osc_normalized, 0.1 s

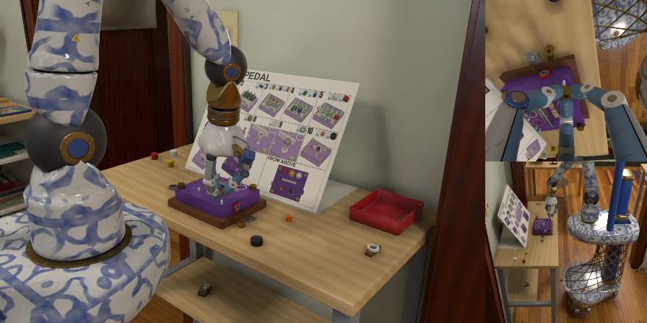R 347 -45 80, 9 15 -99, -66 75 6, 10, tips 0 -13 146, 12 7 146, -11 7 147. Base. Camera -272 -591 432, 74 58 -34, 62 -78 0

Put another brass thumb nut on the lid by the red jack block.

[0.003, 0.001, -0.007, 0.000, 0.000, 0.000, 1.00, 0.000, 0.000, 0.000, 0.000, 0.000, 0.000, 0.000, 0.000, 0.000, 0.000, 0.000, 0.000]
